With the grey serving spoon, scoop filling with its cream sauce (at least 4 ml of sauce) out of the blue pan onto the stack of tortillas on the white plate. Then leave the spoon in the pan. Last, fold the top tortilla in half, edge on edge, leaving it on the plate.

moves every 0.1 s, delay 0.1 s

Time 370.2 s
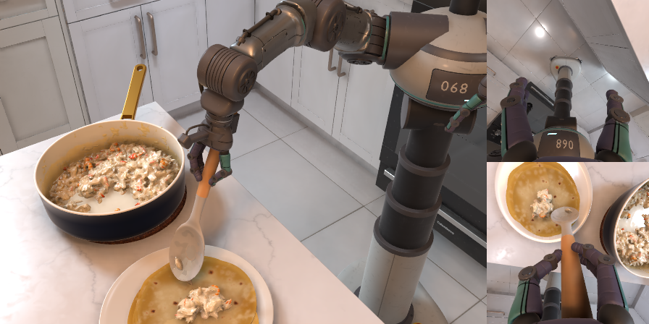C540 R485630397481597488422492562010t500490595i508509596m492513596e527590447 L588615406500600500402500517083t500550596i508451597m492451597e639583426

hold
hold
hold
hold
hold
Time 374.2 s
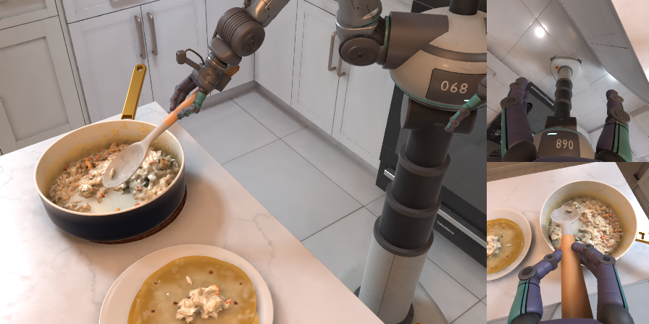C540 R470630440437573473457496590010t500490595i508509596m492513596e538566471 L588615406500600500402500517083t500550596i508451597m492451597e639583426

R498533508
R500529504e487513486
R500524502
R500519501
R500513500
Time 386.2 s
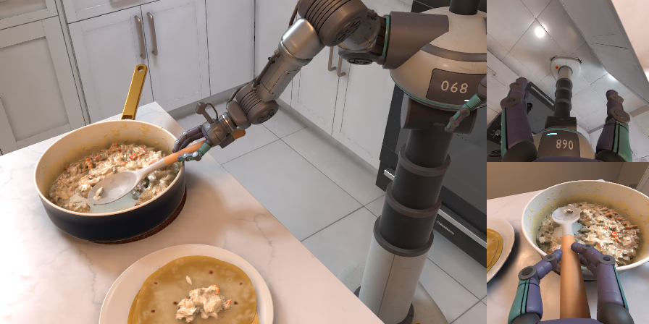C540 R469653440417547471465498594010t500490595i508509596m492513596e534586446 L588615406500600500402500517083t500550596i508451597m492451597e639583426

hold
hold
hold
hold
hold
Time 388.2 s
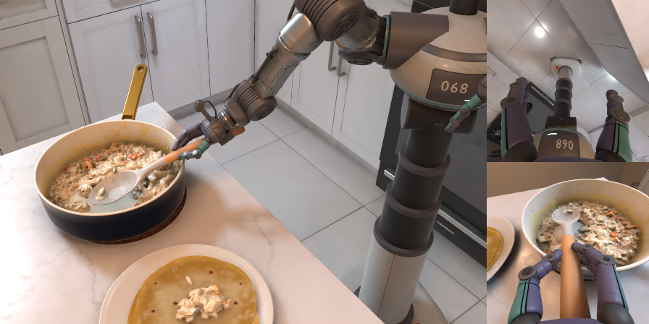C540 R469652441420551469463498593010t500490595i508509596m492513596e532583449 L588615406500600500402500517083t500550596i508451597m492451597e639583426

R502488509507498486500
R500497504506500489500
R498505501505500492500
R498507499
R498506498
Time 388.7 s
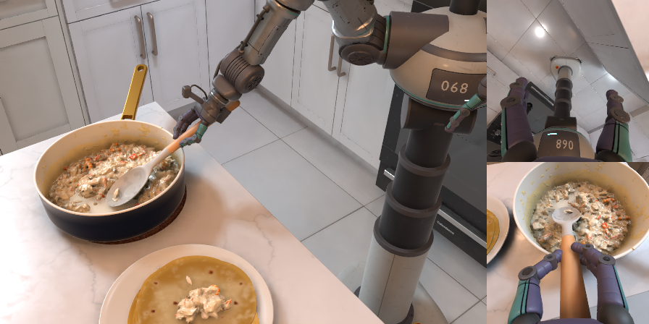C540 R469650445434571473458496591010t500490595i508509596m492513596e530574462 L588615406500600500402500517083t500550596i508451597m492451597e639583426

R496505496499500501500
R494505494498500502500
R493505493498500503500
R493505493498500504500
R494505495498500504500
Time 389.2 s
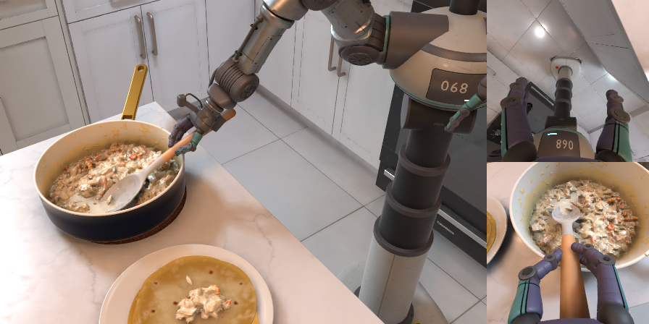C540 R467653443433569472458496591010t500490595i508509596m492513596e527578459 L588615406500600500402500517083t500550596i508451597m492451597e639583426

R496504496499500503500
R498502498
hold
R500500500
R500501500499500500500
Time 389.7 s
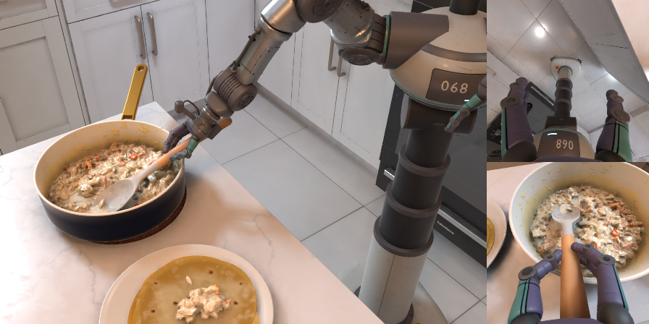C540 R465654441430565471458496591010t500490595i508509596m492513596e527581456 L588615406500600500402500517083t500550596i508451597m492451597e639583426

R501502500498500502500
R503503501498500504500
R505501502497500507500e506507488
R506497503495500510500e508507487
R507495504494500511500e506507489
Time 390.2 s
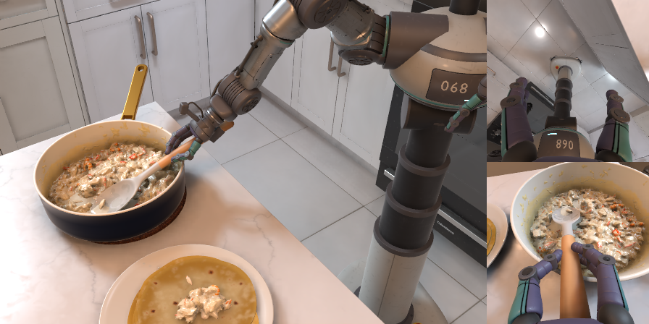C540 R466655441426559468459497591010t500490595i508509596m492513596e528583453 L588615406500600500402500517083t500550596i508451597m492451597e639583426

R506496504494500510500e503507491
R504498502497500507500
hold
hold
hold
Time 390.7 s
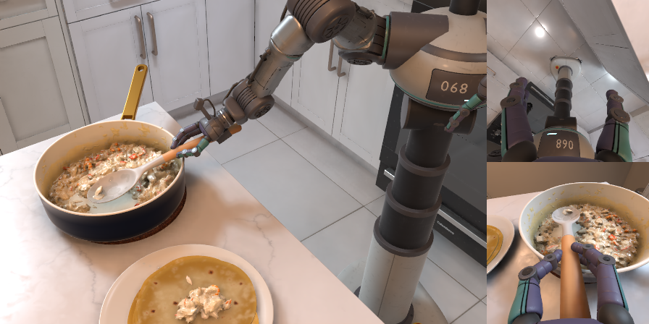C540 R468654442418545465459498591010t500490595i508509596m492513596e530586448 L588615406500600500402500517083t500550596i508451597m492451597e639583426

hold
hold
hold
hold
hold
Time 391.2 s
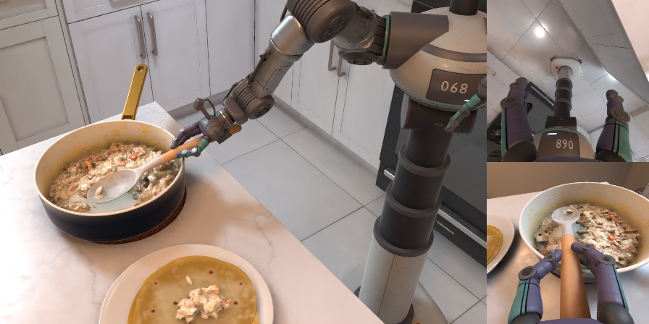C540 R468654442418546465459497591010t500490595i508509596m492513596e530586448 L588615406500600500402500517083t500550596i508451597m492451597e639583426

hold
hold
hold
hold
hold
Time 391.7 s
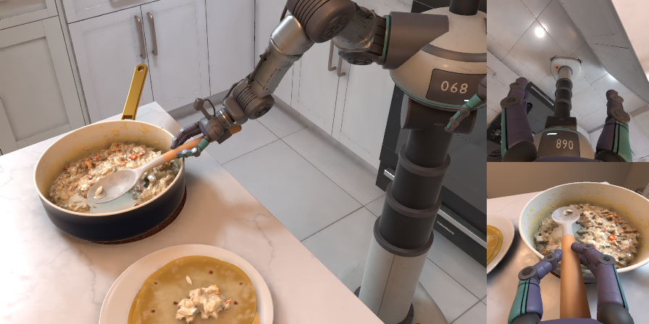C540 R468654442418546465459498591010t500490595i508509596m492513596e530586448 L588615406500600500402500517083t500550596i508451597m492451597e639583426

R502492503503500493500
R505484505506500487500
R507483508508500485500
R506486508508500484500
R501493505507500485500
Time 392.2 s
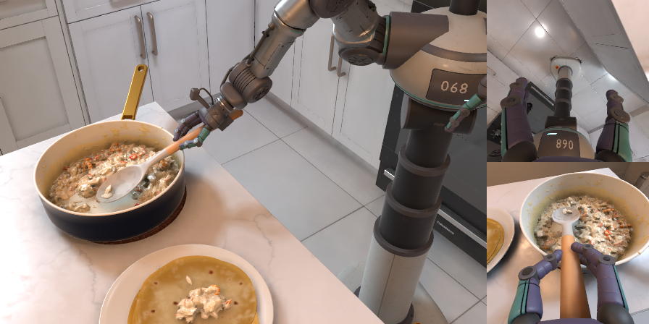C540 R470649444427560469459497591010t500490595i508509596m492513596e532577456 L588615407500600500402500517083t500550596i508451597m492451597e639583426

R497501502506500488500
R497504500504500493500
R498505499
R494506495499500502500
R489507490498500505500
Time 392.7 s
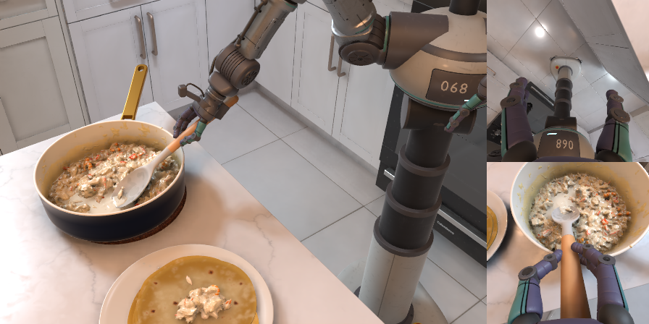C540 R470649446439575475458496591010t500490595i508509596m492513596e529573465 L588615406500600500402500517083t500550596i508451597m492451597e639583426

R488509488497500506500
R489512489496500507500
R495511494496500507500
R501509499496500507500
R505505502496500508500e505511484
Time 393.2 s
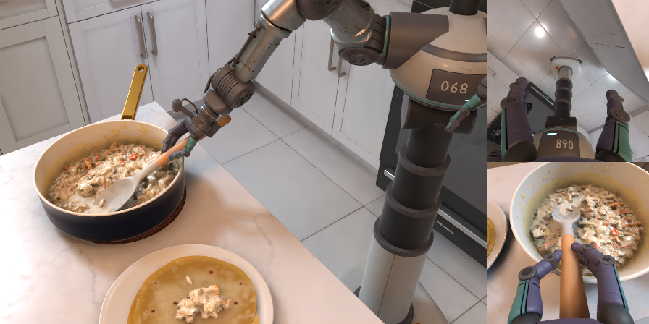C540 R465654441430566471458496591010t500490595i508509596m492513596e527581456 L588615406500600500402500517083t500550596i508451597m492451597e639583426

R507501503495500509500e507510484
R508497503494500511500
R508494504494500512500
R505495503496500508500
R501498501498500503500
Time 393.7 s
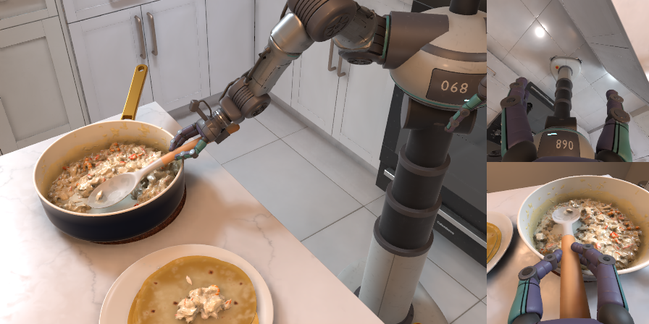C540 R468654442420548465459498591010t500490595i508509596m492513596e530586448 L588615406500600500402500517083t500550596i508451597m492451597e639583426

hold
hold
hold
hold
hold
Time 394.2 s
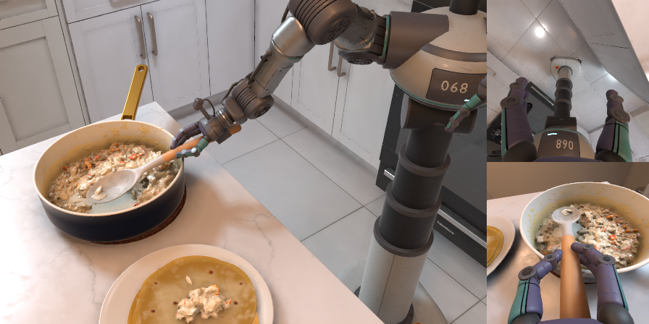C540 R468653442418546464459498591010t500490595i508509596m492513596e530586448 L588615406500600500402500517083t500550596i508451597m492451597e639583426

hold
hold
hold
hold
hold
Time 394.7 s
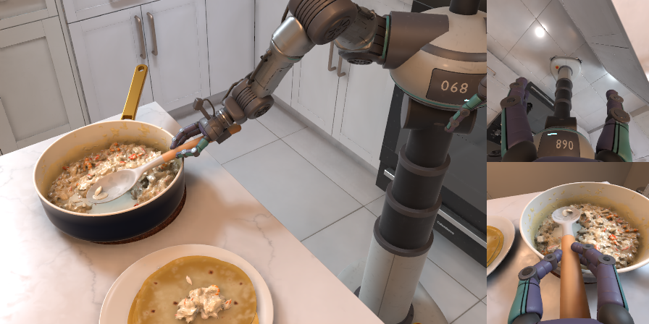C540 R468653442418546464459498591010t500490595i508509596m492513596e530586448 L588615406500600500402500517083t500550596i508451597m492451597e639583426

hold
hold
R501498501501500499500
R502492503503500494500
R504486505506500488500
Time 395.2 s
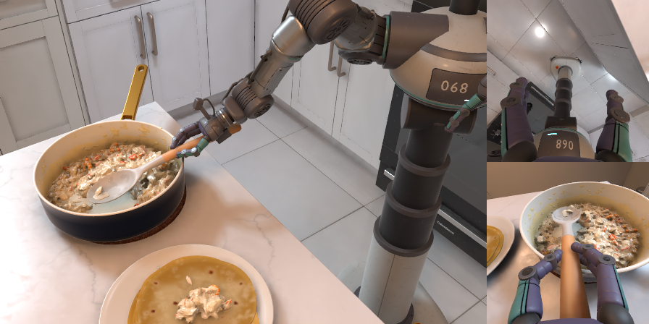C540 R468653442419546465459498591010t500490595i508509596m492513596e530586448 L588615406500600500402500517083t500550596i508451597m492451597e639583426

R506484508508500485500
R505486509508500484500
R501493505508500486500
R497501501507500488500
R497504500504500493500
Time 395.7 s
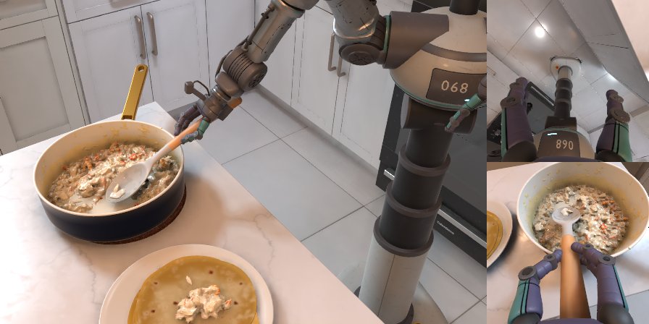C540 R470647446434570473458496591010t500490595i508509596m492513596e532573461 L588615407500600500402500517083t500550596i508451597m492451597e639583426

R498505499
R495506495499500502500
R490507490497500504500
R488510488497500506500
R489511489496500507500
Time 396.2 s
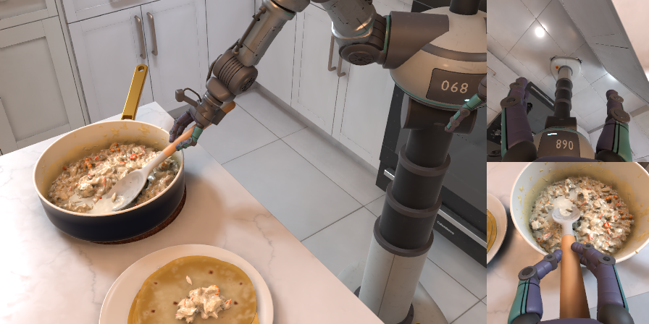C540 R467650443436572474458496591010t500490595i508509596m492513596e528576461 L588615407500600500402500517083t500550596i508451597m492451597e639583426

R495511494496500507500
R501509500496500507500
R505505502496500508500e506512484
R507501503495500509500e508511484
R507497504494500511500
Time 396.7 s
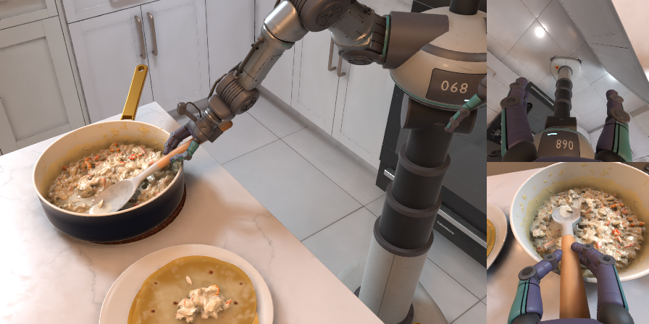C540 R465655441427560469459497591010t500490595i508509596m492513596e528584451 L588615407500600500402500517083t500550596i508451597m492451597e639583426

R507493504494500511500
R507488505499500502500
R507484507505500491500
R507484509508500485500
R505486509508500484500
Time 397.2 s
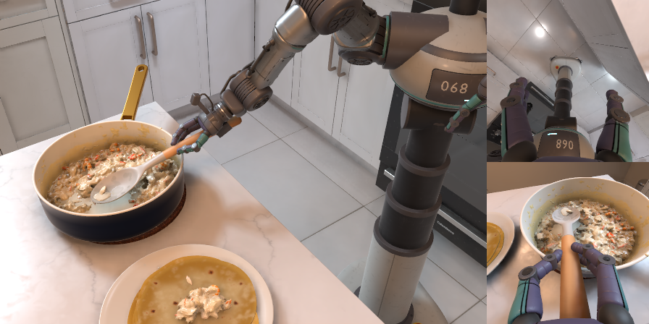C540 R469651443423555467459498591010t500490595i508509596m492513596e532581451 L588615406500600500402500517083t500550596i508451597m492451597e639583426

R501493505508500485500
R497500501507500488500
R497504500504500493500
R498505499501500498500
R494506495499500502500
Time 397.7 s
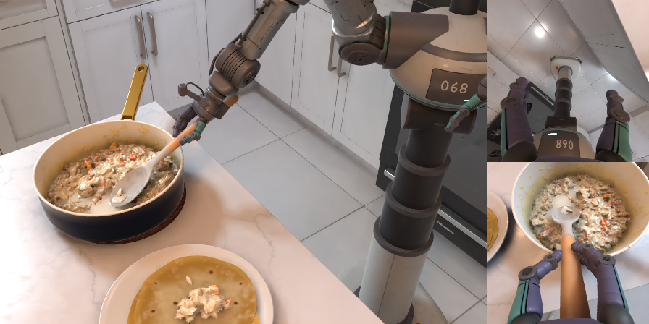C540 R469648445438575475458496591010t500490595i508509596m492513596e530573464 L588615406500600500402500517083t500550596i508451597m492451597e639583426

R490507490498500504500
R488510488497500506500
R489511489496500508500
R495511494496500507500
R502509499496500506500t500522486i500484492m500477488e503514483
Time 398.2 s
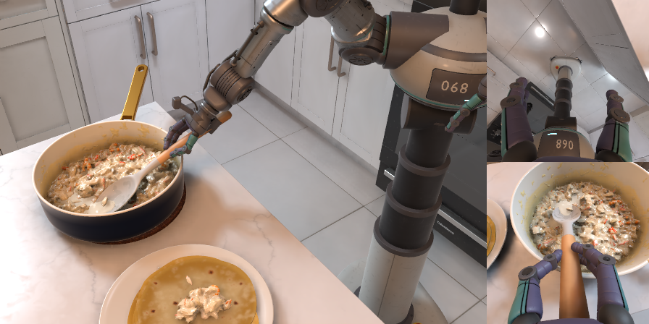C540 R465653441432568472459496591010t500490595i508509596m492513596e528580456 L588615407500600500402500517083t500550596i508451597m492451597e639583426

R505505502496500508500t500519490i500487494m500480490
R506501503495499510500t500518491i500488495m500481491
R507496504494499511500
R507494505494500512500
R505495503496500508500
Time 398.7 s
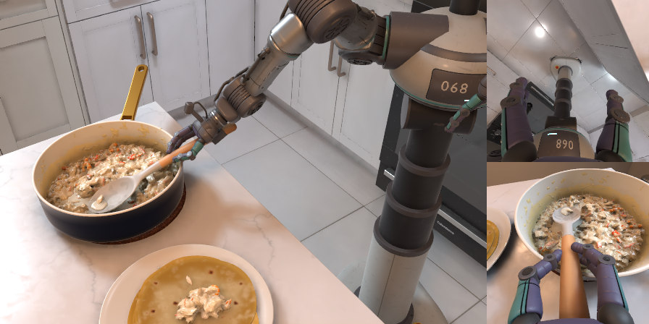C540 R467655441422553466459498591010t500489596i508509596m492513596e531586447 L588615406500600500402500517083t500550596i508451597m492451597e639583426

R502498501498500503500
hold
Rt500520489i500488494m500480490
hold
Ri500487494
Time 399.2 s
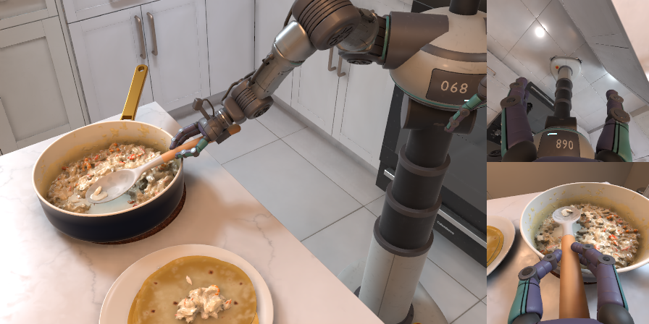C540 R468653442419546464459498591010t500489596i508509596m492513596e532588446 L588615406500600500402500517083t500550596i508451597m492451597e639583426

Rt500521488m500479489
Ri500486493
Rt500522487m500478489
Ri500485493
hold
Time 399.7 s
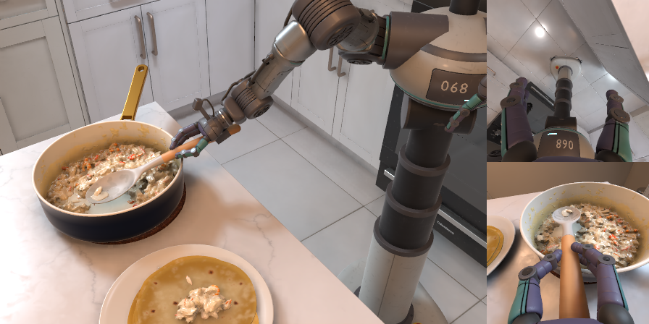C540 R468653442419546464459498591010t500489596i508509596m492513596e531588446 L588615406500600500402500517083t500550596i508451597m492451597e639583426

hold
hold
hold
R503497500497500507500
R505495500493499513500
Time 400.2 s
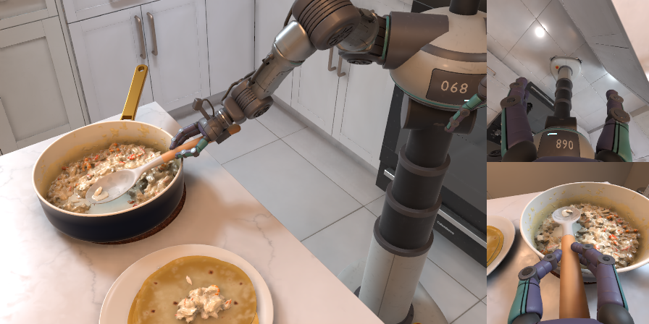C540 R468653442419546464459498591010t500489596i508509596m492513596e531588446 L588615406500600500402500517083t500550596i508451597m492451597e639583426

R506495500492497515500e500518489
R506495500492495514500
R506495497495494509500
R508496494497494504500
R513495487499492502500
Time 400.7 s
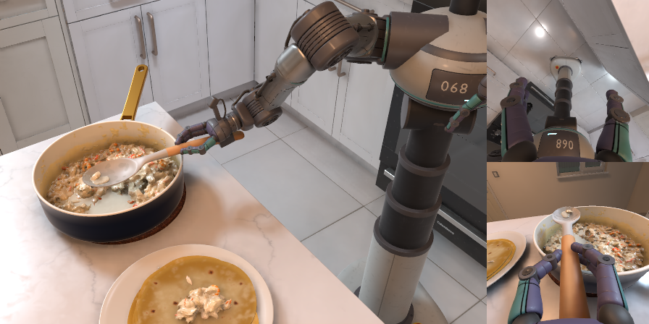C540 R471651441414521455453500589010t500489596i508509596m492513596e531595441 L588615406500600500402500517083t500550596i508451597m492451597e639583426

R520494480500489501500
R528493476501488498500t500523486i500484492m500477488
R534493474504487496500t500525483i500482490m500476486e528486496
R537494474506488494500e534483498
R536494475508490492500e535479504
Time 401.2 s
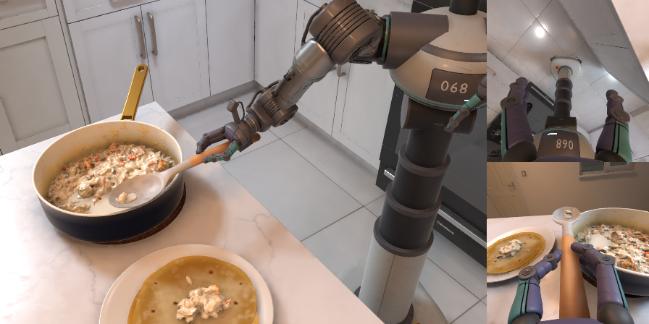C540 R483648430425523439437499577010t500490596i508509596m492513596e540591440 L588615407500600500402500517083t500550596i508451597m492451597e639583426

R529493478510492491500e531476511
R520491481511493490500e524476516
R510489484512496489500
R503487487513498489500
R499487488513498489500
